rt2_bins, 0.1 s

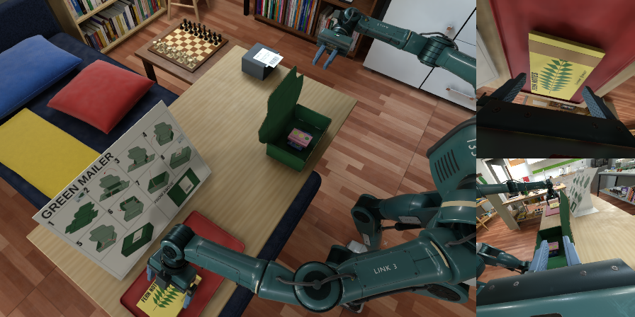R 555 -203 1027, -1 97 -25, 100 1 0, 29. L 541 617 858, 1 41 -91, -100 -4 -2, 110. Base. Camera 322 618 1704, 30 -44 -85, -82 -57 0

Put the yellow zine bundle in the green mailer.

0 128 128 128 128 128 128 188 128 128 124 128 128 128 0 128 128 128
